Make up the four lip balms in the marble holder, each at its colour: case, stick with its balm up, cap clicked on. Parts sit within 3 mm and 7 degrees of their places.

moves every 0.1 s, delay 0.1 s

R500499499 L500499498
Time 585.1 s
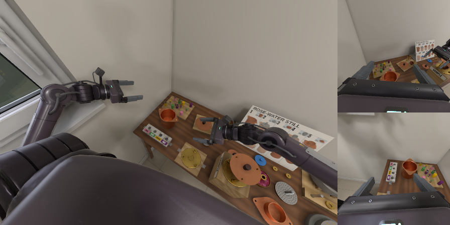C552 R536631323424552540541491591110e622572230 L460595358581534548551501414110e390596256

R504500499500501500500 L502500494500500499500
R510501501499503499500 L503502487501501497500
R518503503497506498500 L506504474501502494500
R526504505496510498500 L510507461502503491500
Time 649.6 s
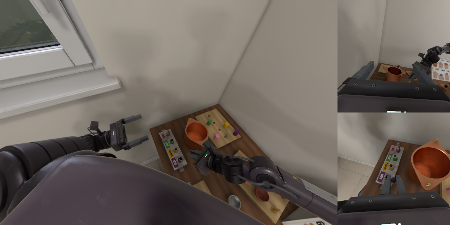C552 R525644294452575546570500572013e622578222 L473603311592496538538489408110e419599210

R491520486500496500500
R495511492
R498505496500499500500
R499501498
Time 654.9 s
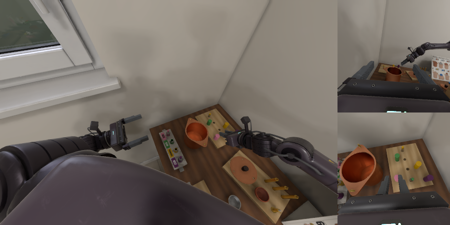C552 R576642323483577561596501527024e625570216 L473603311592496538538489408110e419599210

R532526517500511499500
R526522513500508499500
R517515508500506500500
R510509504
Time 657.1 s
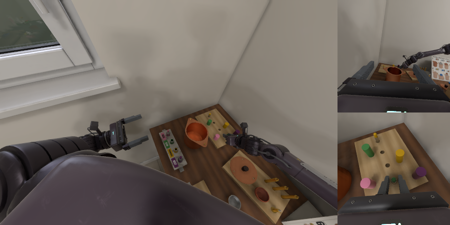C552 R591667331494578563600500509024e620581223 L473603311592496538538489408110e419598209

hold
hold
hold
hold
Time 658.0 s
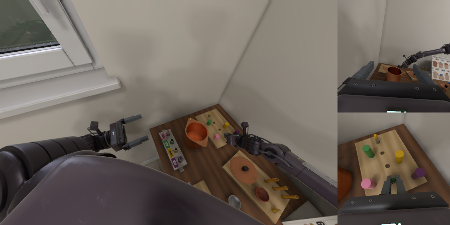C552 R591665331494577563600500509013e621580223 L473603311592496538538489408110e419598209

R494461498
R484456496
R472458493
R464461492e503490505
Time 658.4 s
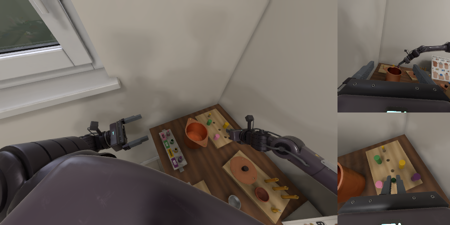C552 R586648330494577563600500509013e623575220 L473603311592496538538489408110e419598209

R459464490
R455469489
R453474488
R452480486
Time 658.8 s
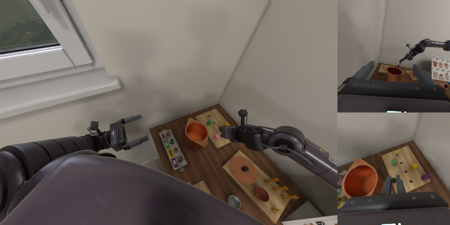C552 R568633326494577563600500509013e623572224 L473603311592496538538489408110e419599209

R450483486501500500500
R448488486
R447494486500499500500
R447501487
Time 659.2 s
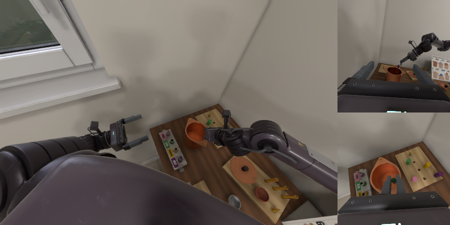C552 R546627320494577564600500510013e619576238 L473603311592496538538489408110e419599210

R448508488500499500500e467514546
R451518489e465517538
R454526491e465521527
R458532492
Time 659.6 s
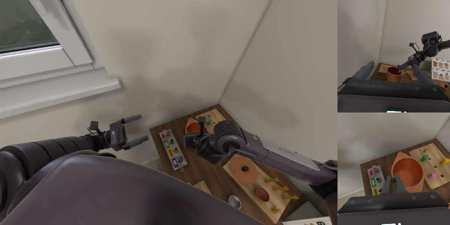C552 R524632315493577564599500511013e605582256 L473603311592496538538489408110e419599209

R463536492
R470534493
R477528495
R485520497
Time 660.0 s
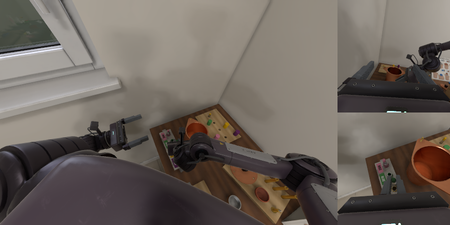C552 R508648313494577564599500511013e594589263 L473603311592496538538489408110e419598209

R492512498
R497505498
hold
hold
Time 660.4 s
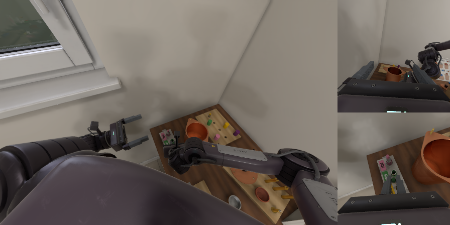C552 R505653312493577564599500511013e590588267 L474603311592496538538489408110e419599209

hold
hold
R499500506
R498501512
R498501515
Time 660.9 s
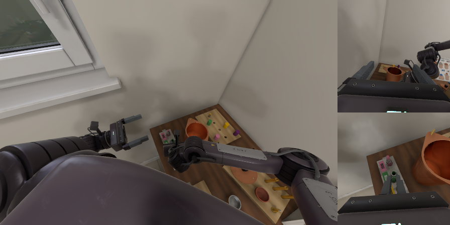C552 R505653315493577564599500511013e590588267 L473603311592496538538489408110e419599209

R498502515
R499502513
R500502509
R500502504
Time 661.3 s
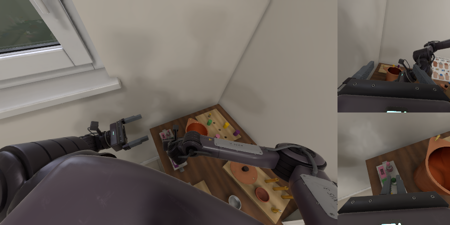C552 R504654321493577564599500511013e588586270 L474603311592496538538489408110e419599209

R500502501
R500503499
R501506499
R501508499
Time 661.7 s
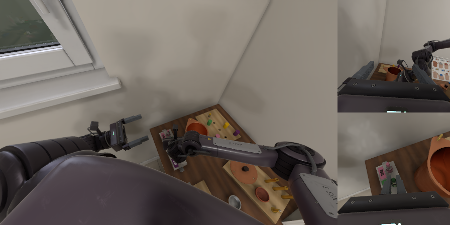C552 R504656322493577563599500511013e587585270 L474603311592496538538489408110e419598209

R501508499
R500507499
R500507499
R501504499
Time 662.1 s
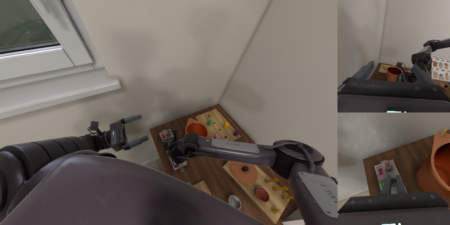C552 R504659322493577564599500511013e587584271 L474603311592496538538489408110e419598209

R501501498
hold
hold
R501501499500500500511
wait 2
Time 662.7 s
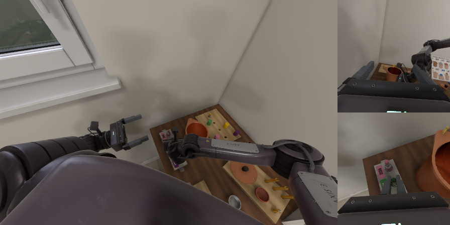C552 R504660322493577564599500511013e587583272 L474603311592496538538489408110e419599209

hold
R500498499
R500491498
R501482498
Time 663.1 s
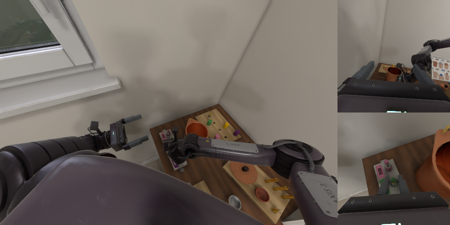C552 R504660322493577564599500511024e587584272 L474603311592496538538489408110e419598209

R503471501500499500500
R508462505
R518459512501499500500
R529461519501498500500
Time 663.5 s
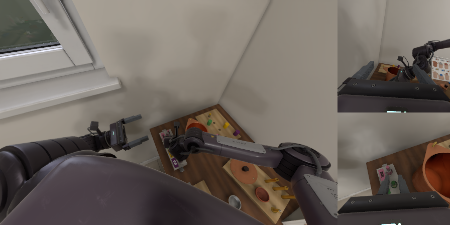C552 R505648323492577564599500512024e590585269 L474603311592496538538489408110e419598209

R537467523501498500500
R541474525501498500500
R544482526501498500500
R545488527501498500500
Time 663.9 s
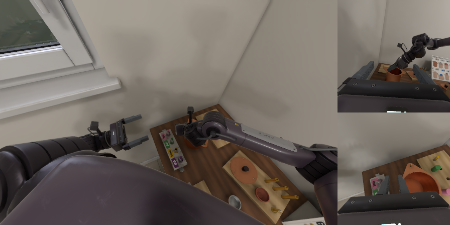C552 R520634333490576564599500515024e601577265 L474603311592496538538489408110e419598209

R545495528501497500500
R545501530501496501500
R543507531501496501500
R542512531501496500500
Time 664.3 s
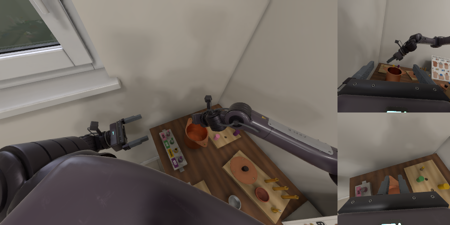C552 R540632346487575565598500519024e611571256 L473603311592496538538489408110e419598209

R540518530501496500500
R538522530501497500500
R536527528501498500500
R533530525501498500500
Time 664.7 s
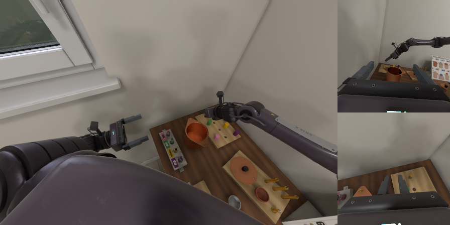C552 R558639360483575564597500525024e612571254 L473603311592496538538489408110e419598209

R528529521501498500500
R521525517
R514519510
R508511505501500500500
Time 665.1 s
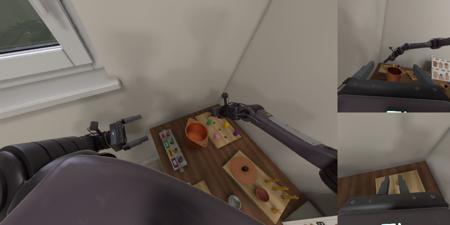C552 R571652371481574565596500528024e607575258 L473603311592496538538489408110e419598209

R503504502
hold
hold
R499507499
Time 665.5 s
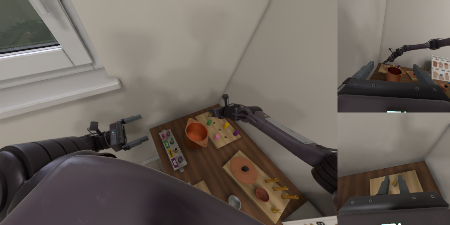C552 R573655372481574565596500528024e606576259 L473603311592496538538489408110e419598209

R499515498
R499520498
R500519499
R501516499
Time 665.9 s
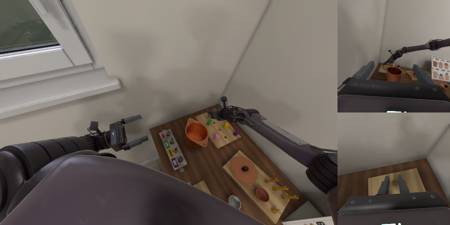C552 R573661372481574565596500528024e604579260 L473603311592496538538489408110e419598209

R500511499
R500506499
R500503498
hold
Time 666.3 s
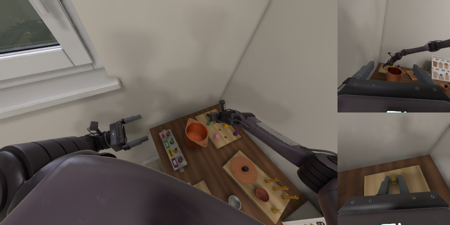C552 R573667372481574565596500528024e601582261 L473603311592496538538489408110e419598209

hold
R500498500500500500487
hold
R500499499
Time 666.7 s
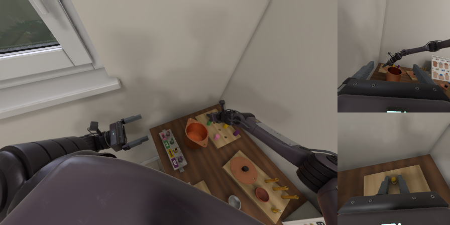C552 R573667372481574565596500528024e601582261 L473603311592496538538489408110e419598209

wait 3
R500499499500500500497
R500498499
R500493499
R500485499
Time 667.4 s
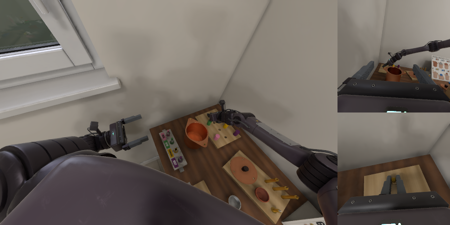C552 R573667372481574565596500528013e601582261 L473603311592496538538489408110e419598209

R500473498
R498464496
R492460489
R485461480500499500500
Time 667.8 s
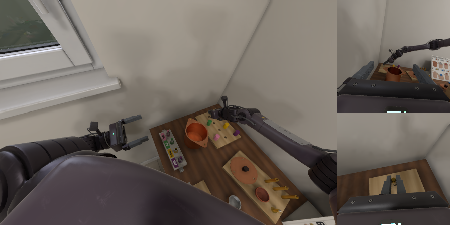C552 R572656372481574565596500528013e606577259 L473603311592496538538489408110e419598209

R480463474e517483486
R477466470500499500500
R474470467
R472473465500499500500
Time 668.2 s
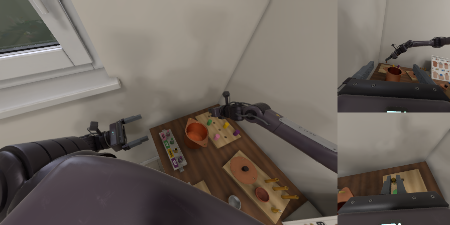C552 R564640361481573565596500529013e614570252 L473603311592496538538489408110e419598209

R470476465
R469481464500499500500
R468486462
R467490462500499501500
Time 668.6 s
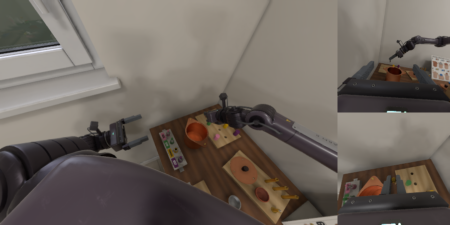C552 R551630346480573565595499530013e618567247 L473603311592496538538489408110e419598209

R466494462
R465498462500499500500e497502505
R466503462
R468508461
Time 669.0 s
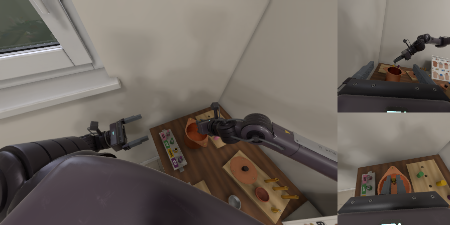C552 R536627329479573565595500531013e618568246 L473603311592496538538489408110e419598209

R470514460
R472519461
R474522462500499500500
R476524464e494512503
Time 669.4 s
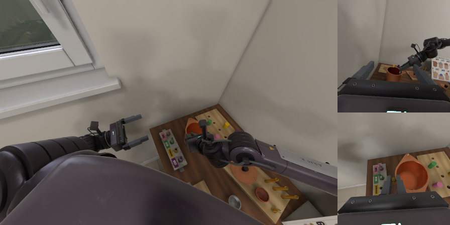C552 R523633313479573565595500531013e615574248 L473603311592496538538489408110e419599209

R480522469e494504508
R485519476
R489513484
R494508491
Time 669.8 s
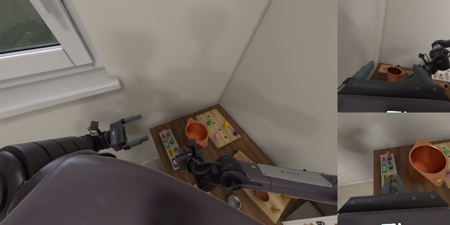C552 R514642299479573565595500532013e611577252 L473603311592496538538489408110e419599210

R498504495
hold
hold
hold
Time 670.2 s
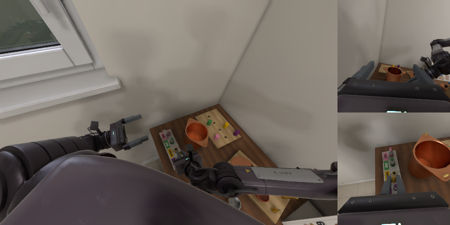C552 R513645297478573565595500532013e610576255 L473603311592496538538489408110e419599209

R497502507
R494505515
R493509519
R493511520
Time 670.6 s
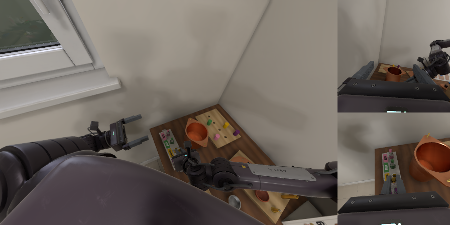C552 R511646301479573565595500532013e608578255 L473603311592496538538489408110e419599210

R494513517
R496513511
R498511505
R499509502
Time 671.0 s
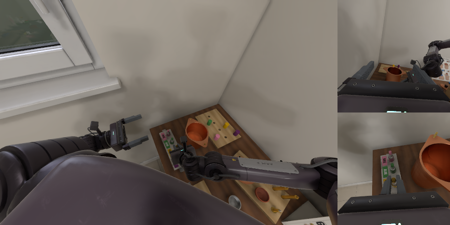C552 R509652308479573565595500532013e604581258 L473603311592496538538489408110e419599209

R500508500
R501507499
R501508499
R500509499
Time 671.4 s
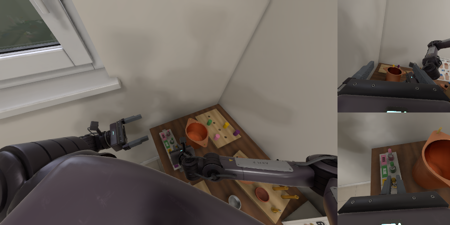C552 R509656309478573565595500532013e603581260 L473603311592496538538489408110e419599209

R500508499
R500507498
R500504498
hold
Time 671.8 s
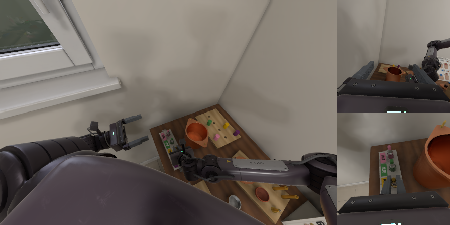C552 R509660309478573565595500532013e602581261 L473603311592496538538489408110e419599209

hold
R501501499500500500511
hold
hold
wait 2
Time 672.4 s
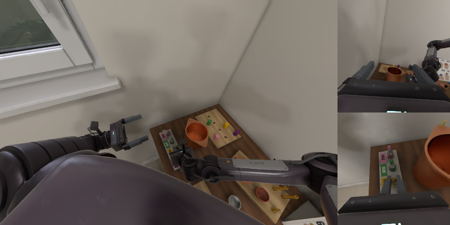C552 R509660309478573565595500532022e602581262 L473603311592496538538489408110e419599209

hold
R500495498
R500488498
R502478499
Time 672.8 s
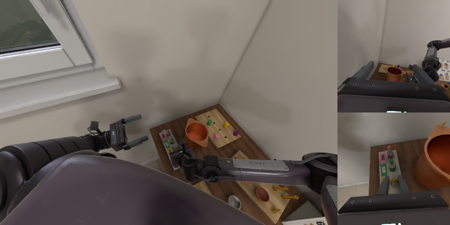C552 R509659308478573565595500532024e602581261 L473603311592496538538489408110e419599209

R505468500499500500500
R516462501499500500511
R530461503
R539463506499500499500
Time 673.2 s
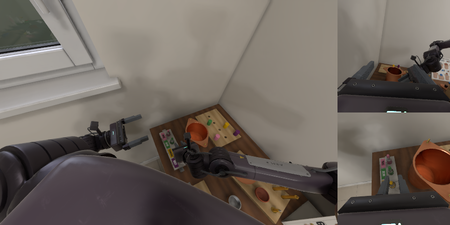C552 R514644309478574564595500532024e608581255 L473603311592496538538488408110e419599209

R544469507
R548477509499500499500
R551484511499500500500
R552491512498500500500
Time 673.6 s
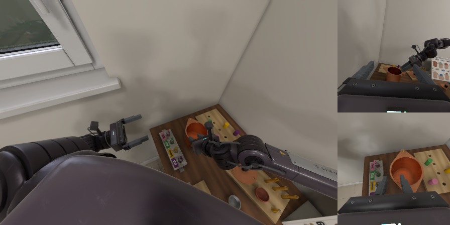C552 R534632313479575563595500532035e619572242 L473603311592496538538489408110e419599209

R552498513
R551507514499500499500
R549515514499500499500
R544525514
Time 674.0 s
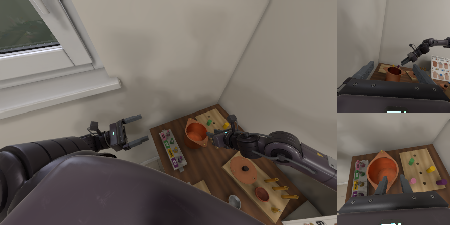C552 R557633320479576561595500532035e625565227 L473603311592496538538489408110e419599210

R537534515499500500500
R528537514498500499500
R518535513
R510528510
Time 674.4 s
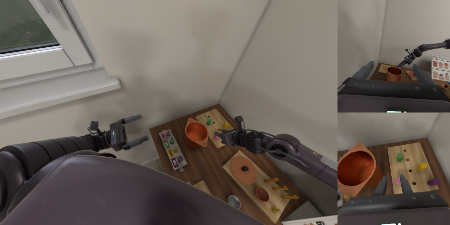C552 R571648326480578559595500532035e624567224 L473603311592496538538489408110e419599210

R505518506
R502509502
hold
hold
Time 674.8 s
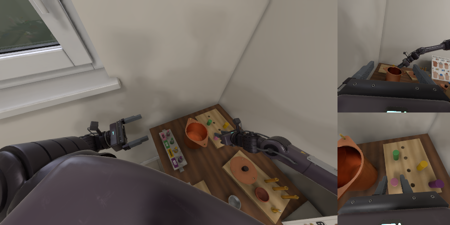C552 R574656329480578559595500532035e623571227 L473603311592496538538489408110e419598209

hold
hold
R499507500
R499515500e498504506
R499519500
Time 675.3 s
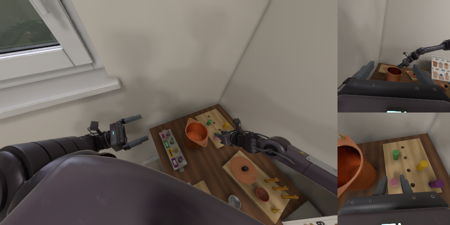C552 R574657329480578559595500532035e623572227 L473603311592496538538489408110e419598209

R500518500
R499516498
R500511499500500500483
R500506499
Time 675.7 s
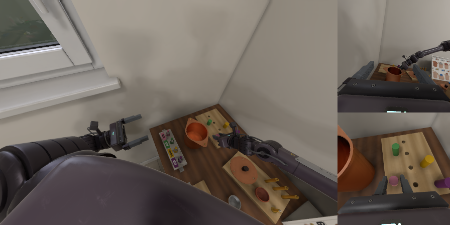C552 R574665329480578559595500532035e622574230 L473603311592496538538489408110e419598209

R500502499
R499501499
hold
hold
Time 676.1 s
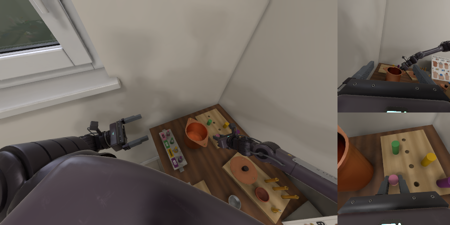C552 R574667329480578559595500532025e621575230 L473603311592496538538489408110e419598209

hold
R499500499500500500490
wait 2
R499493499
R499484499
R499468500
R497457498
